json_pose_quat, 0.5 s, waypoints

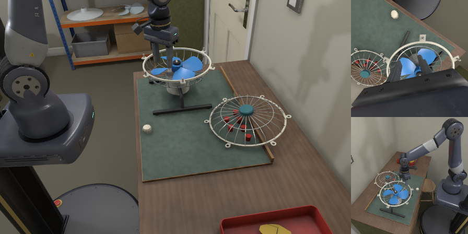R 431 195 1034, 0 1 -100, -80 61 0, 45. Base. Camera 474 -633 1465, -1 77 -64, 100 -2 -4
{"arm": {"position": [0.431, 0.195, 1.034], "rotation": [0.002, -0.444, 0.896, 0.003], "gripper": 0.045}, "base": [0.000, 0.000, 0.000]}

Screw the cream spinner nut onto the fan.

{"arm": {"position": [0.387, 0.115, 0.975], "rotation": [-0.001, -0.444, 0.896, 0.002]}}
